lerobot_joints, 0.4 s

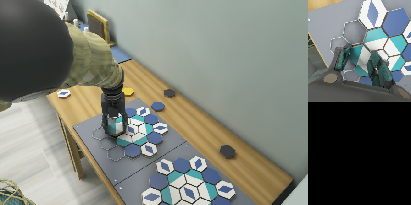R joints 139 43 24 120 -69 -52 -7, 634 -296 852, 1 0 -100, 82 -57 1, 55. Torso joints 547. Base. Camera 305 -825 1488, 55 54 -64, 74 -67 6
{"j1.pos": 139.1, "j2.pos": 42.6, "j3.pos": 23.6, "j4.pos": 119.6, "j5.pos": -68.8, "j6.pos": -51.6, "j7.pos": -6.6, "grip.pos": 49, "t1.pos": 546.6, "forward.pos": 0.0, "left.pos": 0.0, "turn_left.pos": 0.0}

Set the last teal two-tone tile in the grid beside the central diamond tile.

{"j1.pos": 137.9, "j2.pos": 42.8, "j3.pos": 23.8, "j4.pos": 119.5, "j5.pos": -70.0, "j6.pos": -51.1, "j7.pos": -5.9, "grip.pos": 62, "t1.pos": 547.7, "forward.pos": 0.0, "left.pos": 0.0, "turn_left.pos": 0.0}
